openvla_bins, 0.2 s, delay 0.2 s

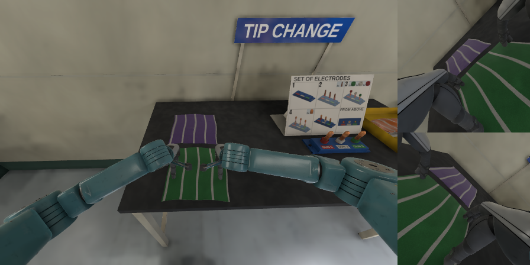R 85 133 592, 0 72 70, 1 -70 72, 93, tips 15 -7 125, 21 101 125, 4 100 125. L -97 131 593, 0 72 69, -1 69 -72, 94, tips 15 8 124, 22 -101 126, 4 -101 125. Base. Head 0 43. Camera 536, 0 -73 -68

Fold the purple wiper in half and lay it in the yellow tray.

128 132 132 128 128 128 247 128 128 128 128 128 128 128 128 128 129 132 132 128 128 128 248 128 128 128 128 128 128 128 128 128 128 128 128 128 128
